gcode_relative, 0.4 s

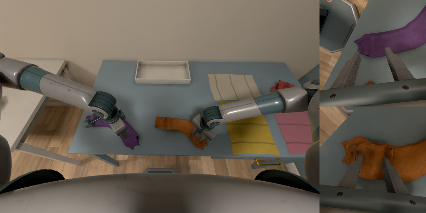R 380 -226 839, 0 0 -100, 77 63 0, 46. L 362 190 959, 0 -1 -100, 78 63 0, 60. Base. Head 0 58. Camera 124 0 1585, 53 0 -85, 0 -100 0

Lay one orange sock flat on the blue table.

T1 G91 G1 X-0.8 Y-0.9 Z13.9 A0.1 B-0.1 C0.0 S50.7
